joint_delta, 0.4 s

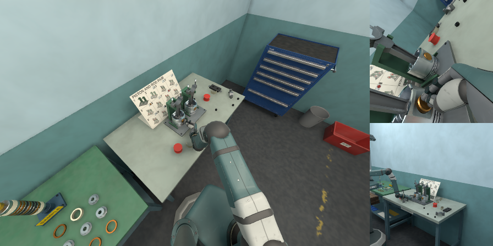R joints -55 75 93 -64 108, 424 572 69, -1 100 0, 92 1 -38, 0, tips 16 50 121, 24 47 124, 5 45 122. Torso joints 701. Base. Head 40 55. Camera -4 211 843, 44 37 -82, 64 -77 0

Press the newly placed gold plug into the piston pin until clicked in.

R495500496500499500t500507495i500497499m499498500 B500500500
